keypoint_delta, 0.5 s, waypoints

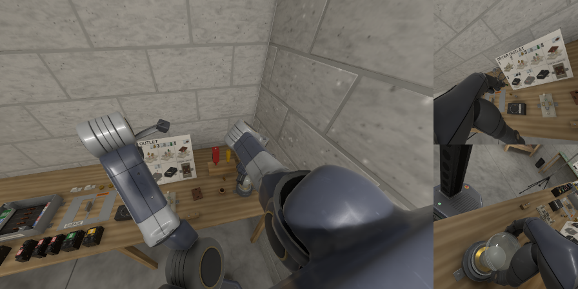R 165 699 488, 7 100 6, -74 9 -67, 67, tips 15 6 124, 24 88 125, 6 87 125, -10 43 56, -22 41 51. L -247 366 303, 0 100 0, 59 0 -81, 96, tips 15 12 123, 21 -106 124, 4 -106 125, -13 -107 122, -28 -104 102. Base. Camera 836, 0 67 74, 100 0 0

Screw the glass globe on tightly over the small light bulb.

R515506513473508477495493497t503528497i499487500m500486498r500500500l501499500 L500500500 B500500500
